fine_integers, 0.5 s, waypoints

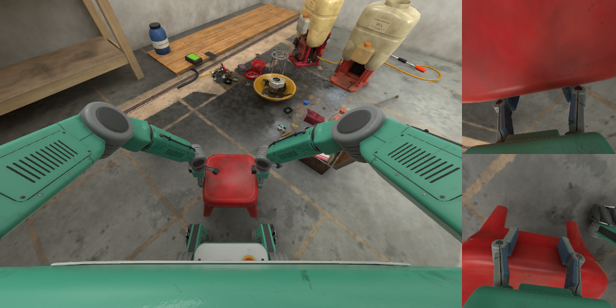R 463 -144 221, -1 -2 -100, -100 1 1, 70. L 469 148 220, 0 2 -100, -100 1 0, 69. Base. Head 0 57. Camera 113 0 1006, 54 0 -84, 0 -100 0
46300,-14381,22102,21917,-22215,147,6987,46883,14785,22048,-21981,22265,185,6934,0,0,0,2,9949

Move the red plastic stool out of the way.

46340,-13542,22348,21970,-22338,-4,6965,46785,13915,22253,-22016,22392,25,6930,-3905,85,2,11,9942
